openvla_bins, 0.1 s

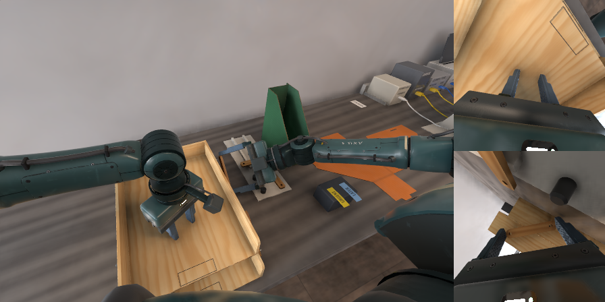R 6 59 598, -91 29 29, 29 96 -5, 100. L -97 162 458, 0 75 67, -61 53 -59, 39. Base. Head -23 42. Camera 497, 0 -75 -67

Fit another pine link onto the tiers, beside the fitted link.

128 128 128 128 128 128 210 128 128 128 128 128 128 91 128 128 128 128 128
